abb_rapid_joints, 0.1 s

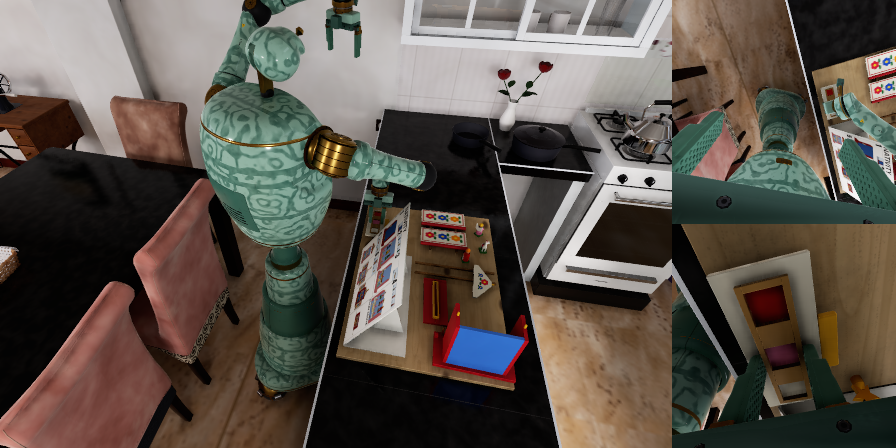R joints 64 31 -106 90 -133 88 9, 344 -181 64, -21 -13 -97, 50 -86 0, 36. L joints 139 12 -108 68 -91 128 -172, 425 72 654, 4 0 -100, 0 -100 0, 110. Torso joints 566. Base. Camera -599 -796 1071, 55 49 -68, 66 -75 -1
T_ROB_R: MoveAbsJ [63.6,30.7,-105.5,89.5,-132.6,87.8,9.4], vmax, fine, tool0;
T_ROB_R: g_MoveTo 36.3;
T_ROB_L: MoveAbsJ [139.4,12.4,-107.7,67.9,-91.4,127.6,-172.3], vmax, fine, tool0;
T_ROB_L: g_MoveTo 110.0;
Set_torso [565.5];
Set_base [0.0,0.0,0.0];

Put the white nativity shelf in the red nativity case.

T_ROB_R: MoveAbsJ [67.4,33.8,-105.6,92.2,-131.2,87.1,1.8], vmax, fine, tool0;
T_ROB_R: g_MoveTo 28.4;
T_ROB_L: MoveAbsJ [139.4,12.3,-107.7,67.8,-91.4,127.6,-172.3], vmax, fine, tool0;
Set_base [0.0,0.1,0.0];
